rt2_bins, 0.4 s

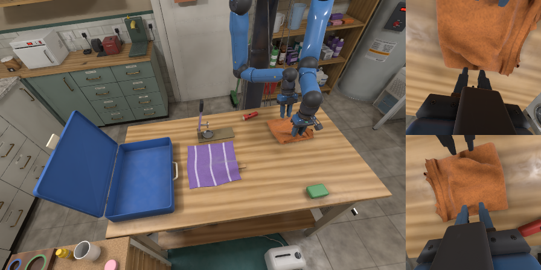R 431 -16 68, 34 -1 -94, 0 -100 1, 26. L 571 -15 66, 0 -1 -100, 0 100 -1, 26. Base. Camera 1151 -527 837, -66 3 -75, 14 99 -8

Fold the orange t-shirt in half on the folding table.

0 128 112 125 132 136 129 176 127 115 125 133 127 128 175 128 128 128
